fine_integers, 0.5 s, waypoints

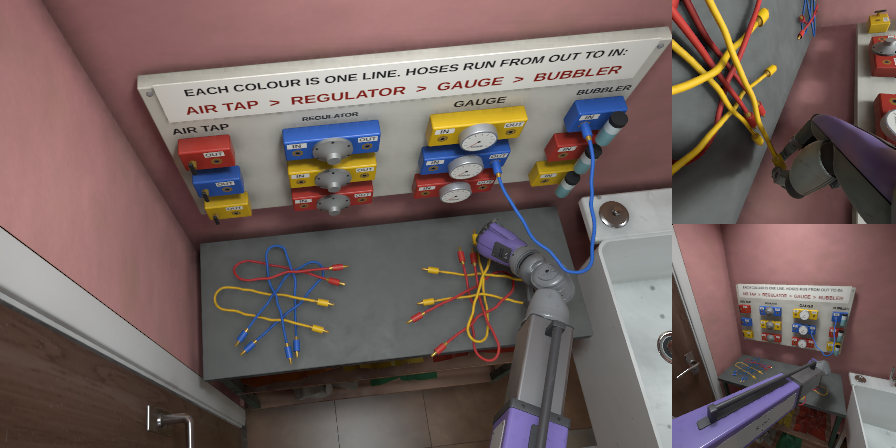R 728 -331 69, 62 -43 -66, 51 85 -8, 0, tips 14 37 122, 16 62 122, 7 32 71, -8 28 65, -17 31 56. Base. Camera 327 128 1277, 38 -9 -92, -24 -97 0
72768,-33134,6857,5813,22418,-3685,0,1426,3730,12205,1601,6193,12216,682,3242,7056,-777,2838,6455,-1670,3064,5634,0,0,0

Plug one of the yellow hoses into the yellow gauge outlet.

70672,-28954,17154,1547,19039,-8557,52,1570,4896,11792,1769,5040,11921,677,3199,7088,-798,2849,6338,-1621,3064,5710,-1,3,0
